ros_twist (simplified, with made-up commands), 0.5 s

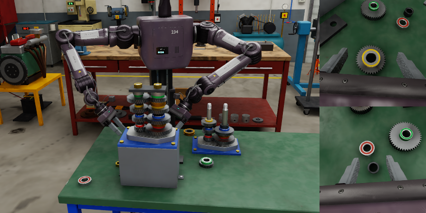R 361 -293 70, 23 61 -76, 94 -35 0, 52. L 406 -68 76, 25 -69 -68, -94 -34 0, 97. Base. Camera 1747 -346 719, -92 16 -36, 18 98 -2

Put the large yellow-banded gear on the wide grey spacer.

right_twist: {linear: {x: -0.001, y: 0.001, z: 0.001}, angular: {x: 0.00, y: 0.00, z: 0.00}}
right_gripper: {position: 0.052}
left_twist: {linear: {x: 0.004, y: -0.017, z: -0.009}, angular: {x: 0.00, y: 0.00, z: 0.00}}
left_gripper: {position: 0.097}
cmd_vel: {linear: {x: 0.000, y: 0.000}, angular: {z: 0.000}}
